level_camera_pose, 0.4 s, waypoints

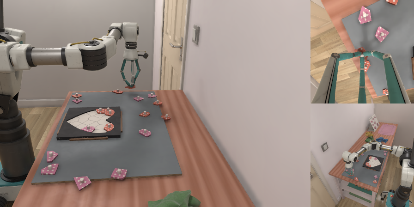R -116 476 1273, 0 100 0, -70 0 -72, 7, tips 0 -10 198, 8 5 199, -9 5 199. Base. Camera 535, 2 42 91, 100 -4 0
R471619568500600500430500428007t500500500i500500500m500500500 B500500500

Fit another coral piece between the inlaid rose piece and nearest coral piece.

R466616542499600500400499503000t500509497i487492494m512492495
